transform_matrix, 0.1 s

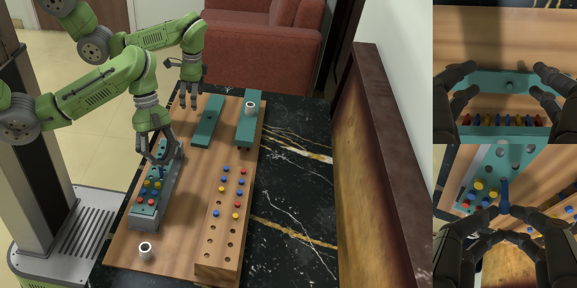R 425 -123 873, 27 -33 -90, 77 64 0, 11, tips 18 -14 146, 18 13 146, -18 6 144, -18 -7 144. L 427 223 823, 0 0 -100, 0 100 0, 71, tips 18 43 146, 18 -43 146, -18 -43 146, -18 43 146. Base. Camera 668 -792 1597, -11 72 -69, 98 18 4
right matrix: -0.580 0.767 0.275 0.425 0.694 0.642 -0.326 -0.123 -0.426 0.002 -0.905 0.873; gripper: 0.011; thumb: 0.018 -0.014 0.146; index: 0.018 0.013 0.146; middle: -0.018 0.006 0.144; ring: -0.018 -0.007 0.144
left matrix: -1.000 0.000 -0.002 0.427 0.000 1.000 0.003 0.223 0.002 0.003 -1.000 0.823; gripper: 0.071; thumb: 0.018 0.043 0.146; index: 0.018 -0.043 0.146; middle: -0.018 -0.043 0.146; ring: -0.018 0.043 0.146
base: 0.000 0.000 0.000

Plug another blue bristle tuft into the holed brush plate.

right matrix: -0.581 0.767 0.273 0.425 0.694 0.642 -0.325 -0.124 -0.425 0.001 -0.905 0.869; gripper: 0.000; thumb: 0.018 -0.007 0.143; index: 0.018 0.005 0.142; middle: -0.018 0.003 0.142; ring: -0.018 -0.005 0.142
left matrix: -1.000 0.000 -0.002 0.426 0.000 1.000 0.003 0.223 0.002 0.003 -1.000 0.823; thumb: 0.018 0.044 0.146; middle: -0.018 -0.044 0.146; ring: -0.018 0.044 0.146
